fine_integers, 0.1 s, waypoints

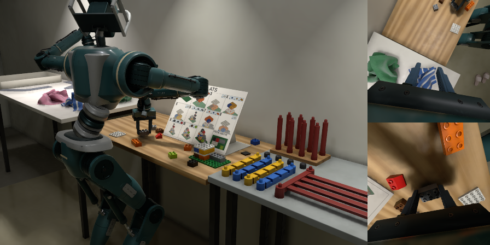R 275 52 31, 7 16 -98, -91 42 0, 49. L 285 501 322, 9 -33 -94, -97 -24 -1, 40. Base. Camera -785 -1367 584, 66 70 -28, 73 -69 -1
27470,5187,3139,-16129,25219,1463,4868,28475,50105,32177,22874,-17868,4097,4039,0,0,0

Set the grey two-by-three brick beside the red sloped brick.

27412,5137,2145,-16189,25199,1421,3872,28424,50037,32163,22874,-17868,4097,4039,57,-6,-1
